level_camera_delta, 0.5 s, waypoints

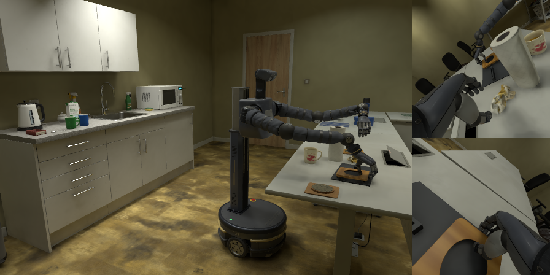R 854 538 1442, 4 100 8, 89 0 -46, 25, tips 15 28 124, 21 68 125, 4 68 125, -13 65 122, -27 66 109. L 1033 406 1849, -9 97 -23, 37 24 90, 53, tips 15 -13 125, 21 -80 126, 4 -81 126, -12 -81 122, -28 -83 109. Base. Camera 1320, 0 22 98, 100 2 0

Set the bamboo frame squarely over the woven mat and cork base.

R481467486500499500484t500511497i500490498m500496499r500497499l500498500 L500500500t500500500i501499500m500500500r500500500l500499500 B500500500
